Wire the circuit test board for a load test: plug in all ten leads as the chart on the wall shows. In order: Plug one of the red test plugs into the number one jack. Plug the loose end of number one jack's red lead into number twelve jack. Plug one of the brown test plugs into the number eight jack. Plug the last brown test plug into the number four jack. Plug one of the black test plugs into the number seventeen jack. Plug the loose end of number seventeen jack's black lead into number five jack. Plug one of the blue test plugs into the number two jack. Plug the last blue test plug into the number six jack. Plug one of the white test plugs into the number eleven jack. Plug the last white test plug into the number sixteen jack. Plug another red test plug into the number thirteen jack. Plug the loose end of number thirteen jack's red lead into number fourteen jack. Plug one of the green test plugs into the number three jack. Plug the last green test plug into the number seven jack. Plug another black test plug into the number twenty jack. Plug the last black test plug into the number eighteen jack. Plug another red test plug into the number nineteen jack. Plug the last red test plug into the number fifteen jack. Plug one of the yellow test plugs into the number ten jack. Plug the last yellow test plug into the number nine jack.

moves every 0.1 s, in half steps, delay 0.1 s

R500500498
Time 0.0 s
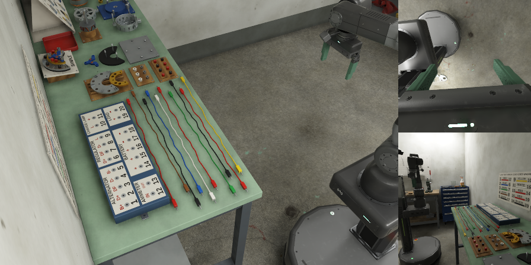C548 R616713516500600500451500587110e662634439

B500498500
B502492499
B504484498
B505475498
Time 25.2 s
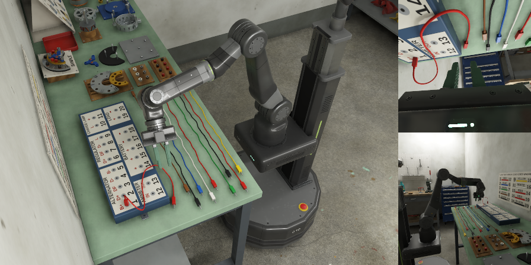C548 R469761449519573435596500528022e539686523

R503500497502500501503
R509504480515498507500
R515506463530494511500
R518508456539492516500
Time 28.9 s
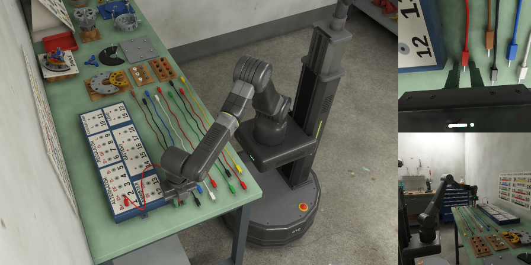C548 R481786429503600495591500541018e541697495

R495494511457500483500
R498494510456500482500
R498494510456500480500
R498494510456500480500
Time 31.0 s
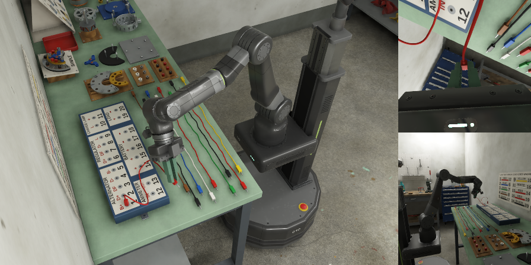C548 R477752430515582444553541574011e544687516

R501426465489444557500
R501432454491444558500
R505444441491446558500
R507456433489446557500
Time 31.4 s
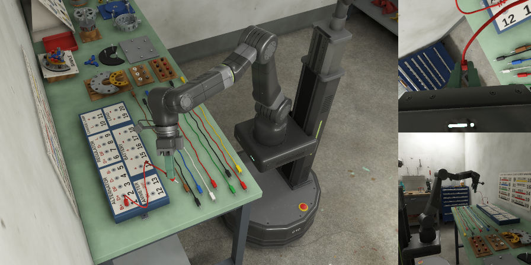C548 R477738420503582443496557582011e547686513

R509466427489446557500
R510472425489444557500
R512476426489444557500
R509482432489446557500
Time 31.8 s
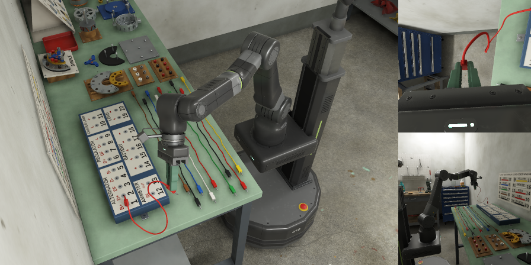C548 R479731403494577436440549564011e548688507

R497494453489446557500
R482510481489446557500
R477524522489444557500
R474534556491448553500
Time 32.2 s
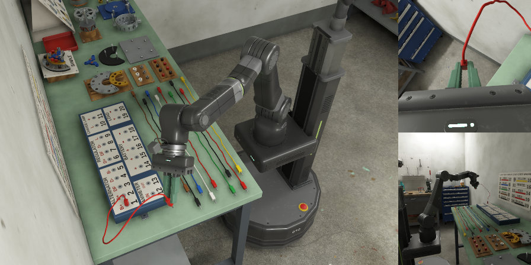C548 R476734398491568428406518528011e547689507

R464542583494464537500
R454552596497482521500
R451560598
R454566596501498503500
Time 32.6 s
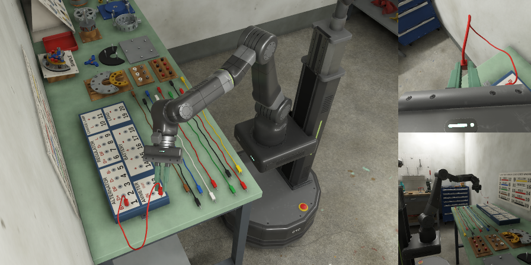C548 R467745417492564424401500511011e545686516

R460576583
R468582569
R480574548
R489558528
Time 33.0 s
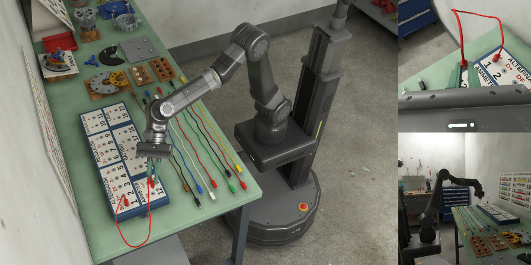C548 R459762432492564424401500510011e540687519

R497532512
hold
hold
hold
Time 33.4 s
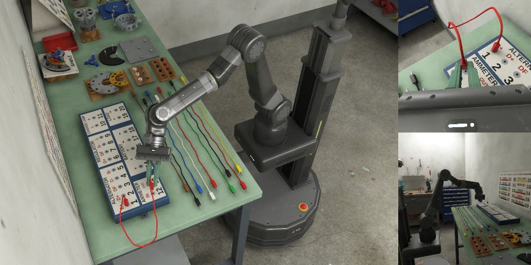C548 R459766433492565424401500511011e538688519

hold
hold
hold
hold
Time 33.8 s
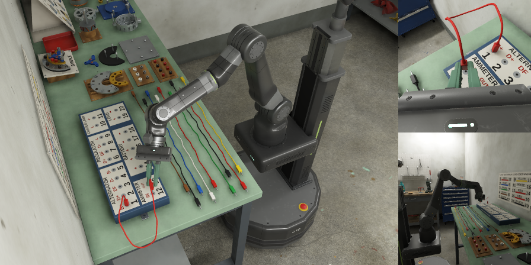C548 R459766433492565424401500511011e538688519

hold
hold
hold
hold
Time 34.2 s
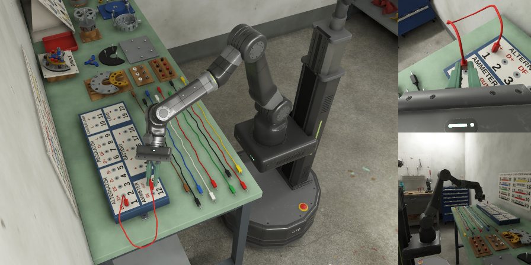C548 R459766433492565424401500511011e538688519

hold
hold
R501508503
R501516503
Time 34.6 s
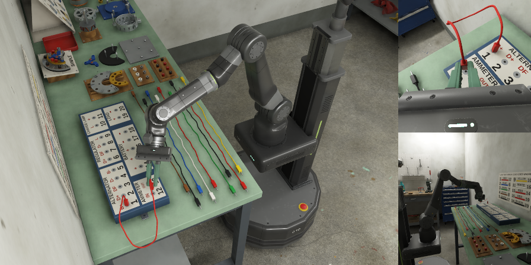C548 R459767433492565424401500511011e538688519

R502516501
R502510501
R502506501
R500506500
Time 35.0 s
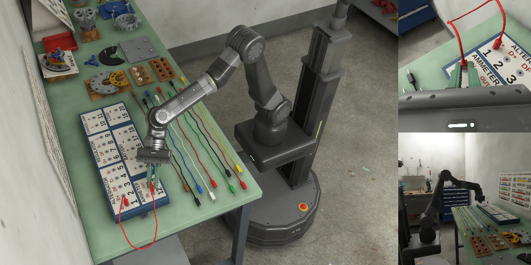C548 R459770433492565424401500511011e537688518

R502504501
R502502501
hold
hold
R502508501
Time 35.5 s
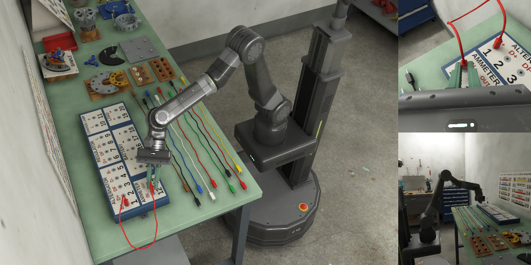C548 R459771433492565424401500511011e537688518

R503516499
R501520498503500499500
R502518496
R502524496
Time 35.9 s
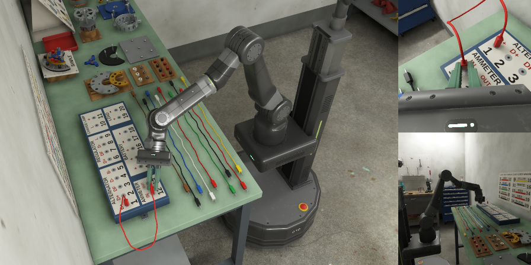C548 R459772433492565424401500511011e536689517

R502528496503500499500
R502522496
hold
hold
R501510498
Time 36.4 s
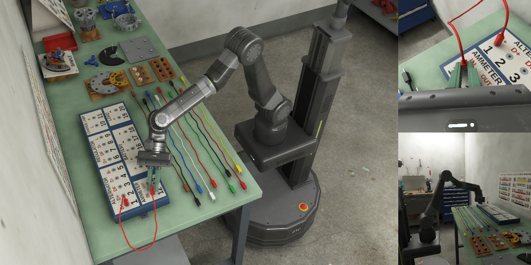C548 R459773433491564424401500511011e535689517

R502500501501498498510
R502498501500498500508
R502498501500500500500
hold
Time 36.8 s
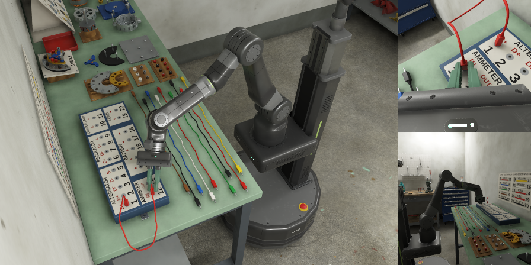C548 R459773433492565424401500510011e535689517

hold
hold
R502494505
R504470526
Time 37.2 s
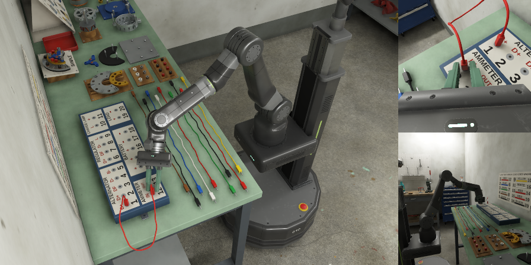C548 R459773433492565424401500510019e536689517

R505442551
R508424574504500502500
R505422590510498502500
R497434604523494504500
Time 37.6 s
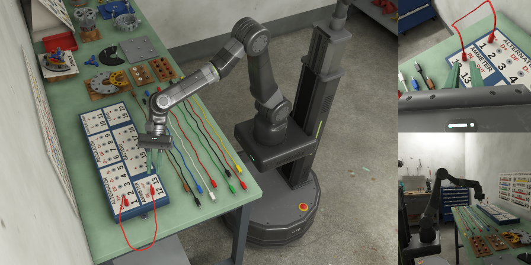C548 R460759448492567426400499510019e544683527

R487450615537490506500
R482470621548488506500
R478486626554488507500
R475494627556488508500
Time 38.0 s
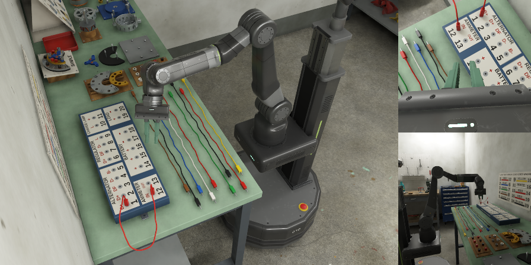C548 R456751474493587451400492500019e547682532

R475496627555486510500
R473496626555486510500
R473496626555488510500
R474498624556488508500
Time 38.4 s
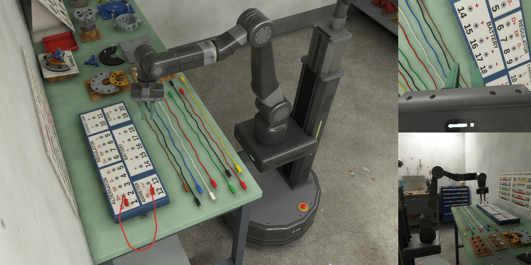C548 R450750502490599488402488486019e546682533

R476496625556488508500
R474496624556486508500
R474496624555486510500
R475498623555486510500
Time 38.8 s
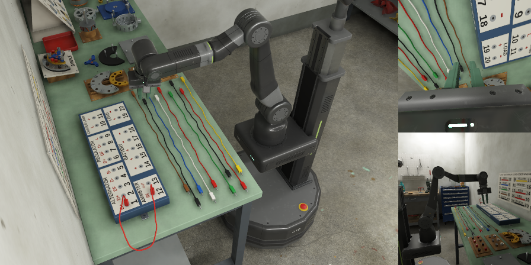C548 R445749529483595527404491473019e544683533

R476504621555486510500
R477528613553488509500
R478554596549488507500
R483582567535492505500
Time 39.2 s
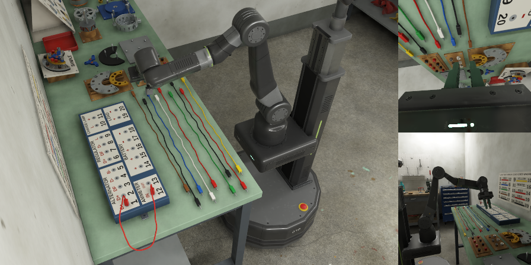C548 R440755554474577558408498462019e541683535

R490600537520494505500
R496592518510496502500
R499568506
R501534503
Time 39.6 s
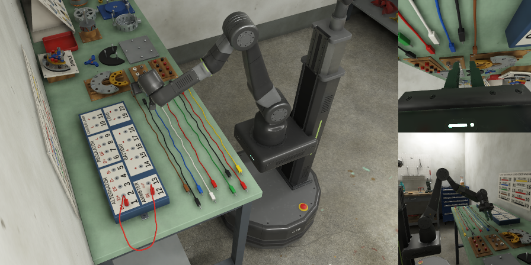C548 R438774559471571564409500459019e533687534

R502510501
hold
hold
hold
R480502515500494500500
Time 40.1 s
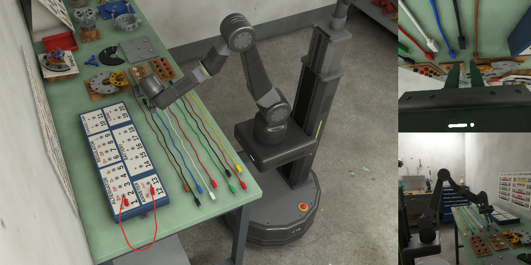C548 R438775559471571564409500459019e532687533

R458508529500486500500
R451520535500482500500
R456528533500482500500
R472532522
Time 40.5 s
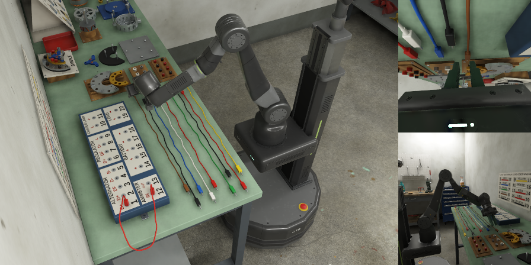C548 R428780566464571561414501449019e526690536

R489528510501496503500
R499518502
R504508500
R504504500
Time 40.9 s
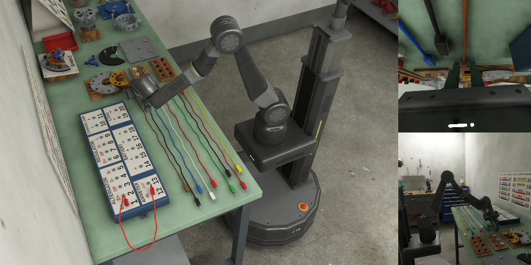C548 R426784567462570560415500447019e523691537

hold
R500498500
R502496501500500500481
hold
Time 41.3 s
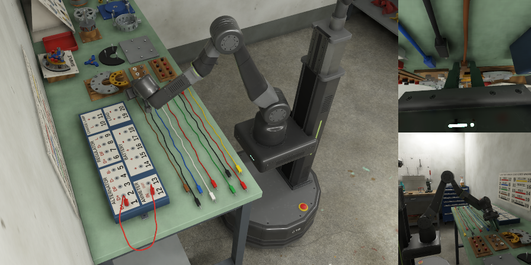C548 R426784567463570560415500447019e523691537

R503498499
hold
hold
hold
R502462501
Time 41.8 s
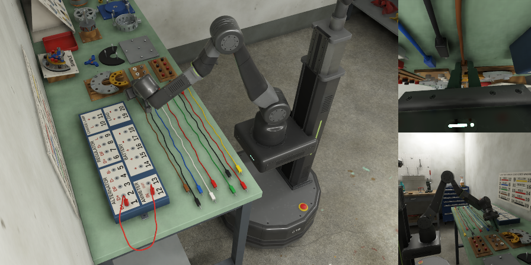C548 R426784567463571560415500447011e523691537

R502422501497502501500
R501394498487510505500
R498384495475520506500
R494390484465528510500
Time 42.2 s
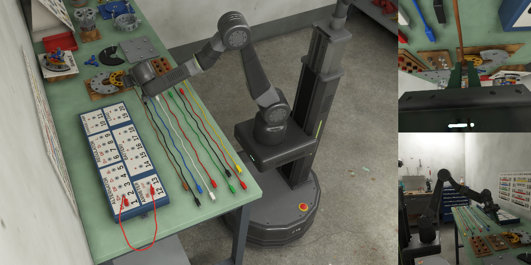C548 R426764567465575556411493454011e531687538

R490404469459532512500
R487428448457534513500
R485452427457534513500
R483474417457534513500
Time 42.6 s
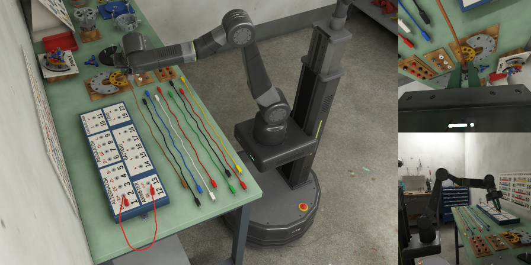C548 R423748556469587538405473484011e532687537

R482484415454534514500
R481490417454534514500
R483490417456534515500
R485490416457534513500
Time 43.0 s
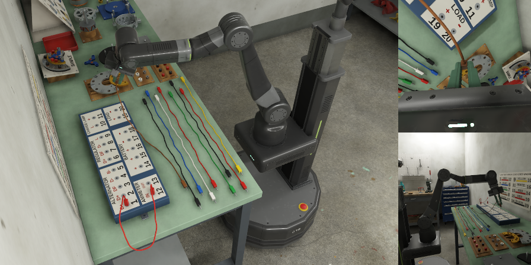C548 R418745537466593515409463520011e530688535

R486490419455534512500
R484492420454534514500
R486492419456534515500
R488492420456534515500
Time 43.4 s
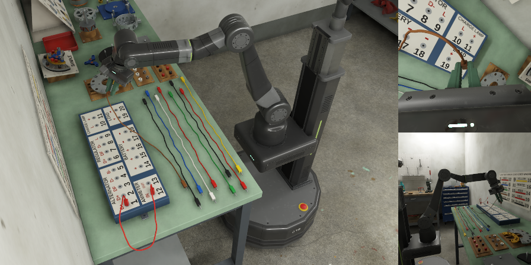C548 R414744519458590494423467554011e531687533

R489492423454534514500
R488494424454534514500
R489498423456534515500
R491512419457534513500
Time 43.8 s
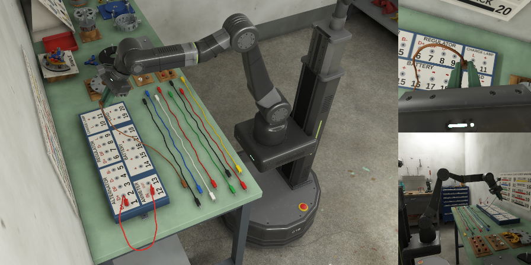C548 R411743501444580477444484581011e535686531

R492534422459530512500
R493568444472522509500
R496592470484512506500
R501588487
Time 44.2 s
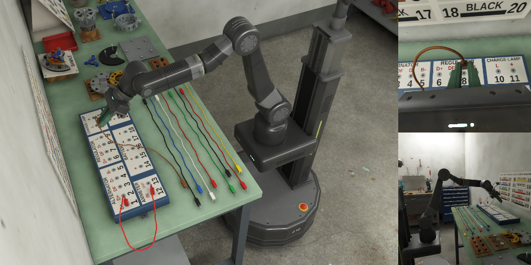C548 R409757489435570471459500591011e533687527

R503566497
R504532502
hold
R501498503
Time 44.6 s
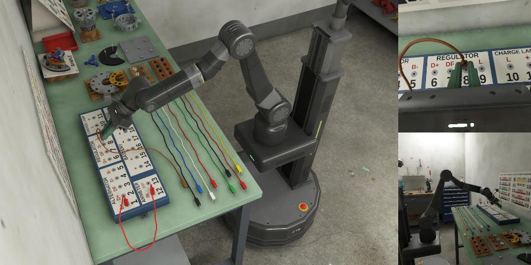C548 R410766488435570471459500591011e531689526

hold
hold
hold
R502506501
R503514499
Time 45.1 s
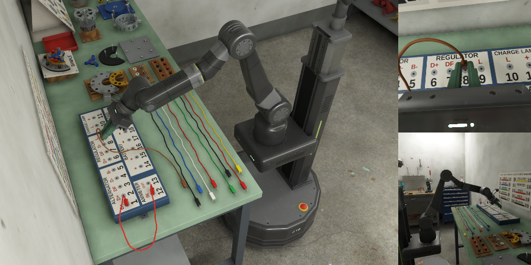C548 R410766488435570471459500591011e531689526

R503516499
R502510501
R502508501
R502508501
